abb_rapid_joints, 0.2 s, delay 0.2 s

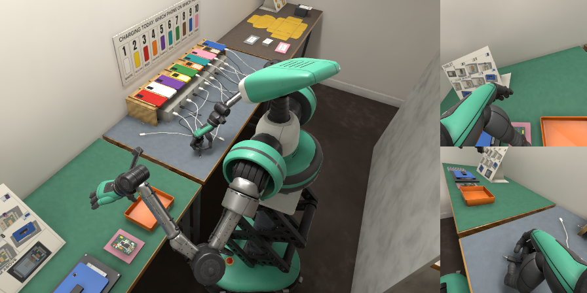R joints 88 63 -107 127 68 -28 40, 375 -52 29, -25 35 -90, 80 60 1, 12, tips 17 28 107, 17 66 108, 6 44 74, -9 40 66, -21 39 59. L joints 6 54 33 124 53 -96 36, 436 428 203, 7 -16 -98, -91 -42 0, 96, tips 15 12 123, 21 -106 124, 4 -106 125, -13 -107 122, -28 -104 102. Torso joints 228. Base. Camera -66 763 1014, 27 -64 -72, -89 -45 6
T_ROB_R: MoveAbsJ [87.5,63.1,-106.6,126.7,68.0,-28.2,40.0], vmax, fine, tool0;
T_ROB_R: g_MoveTo 11.6;
T_ROB_R: Set_thumb [17.3,28.4,106.6];
T_ROB_R: Set_index [17.3,66.3,107.8];
T_ROB_R: Set_middle [6.4,43.7,74.1];
T_ROB_R: Set_ring [-9.4,40.2,65.6];
T_ROB_R: Set_little [-21.3,39.3,59.4];
T_ROB_L: MoveAbsJ [5.6,53.7,32.7,124.3,53.3,-96.0,36.3], vmax, fine, tool0;
T_ROB_L: g_MoveTo 96.0;
T_ROB_L: Set_thumb [15.1,12.0,123.1];
T_ROB_L: Set_index [21.1,-105.7,124.2];
T_ROB_L: Set_middle [4.0,-106.2,125.3];
T_ROB_L: Set_ring [-12.5,-106.9,121.5];
T_ROB_L: Set_little [-28.1,-104.4,102.2];
Set_torso [227.9];
Set_base [0.0,0.0,0.0];

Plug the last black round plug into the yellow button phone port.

T_ROB_R: MoveAbsJ [87.6,62.6,-107.0,126.1,69.7,-27.9,37.7], vmax, fine, tool0;
T_ROB_R: g_MoveTo 10.5;
T_ROB_R: Set_thumb [17.3,29.9,106.1];
T_ROB_R: Set_index [17.1,64.7,107.2];
T_ROB_R: Set_middle [6.3,43.7,74.3];
T_ROB_R: Set_ring [-9.4,39.5,65.7];
T_ROB_R: Set_little [-20.6,38.8,59.5];
